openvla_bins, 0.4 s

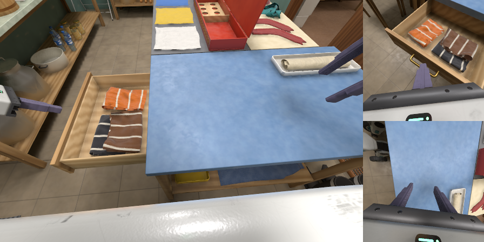R 374 -93 374, -7 34 94, 9 -94 34, 71. L -490 -46 588, 45 15 88, 74 50 -46, 0. Base. Head -5 56. Camera 1249, 0 -56 -83

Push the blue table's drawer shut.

128 128 128 128 128 128 141 133 136 145 128 128 128 0 128 128 128 128 128
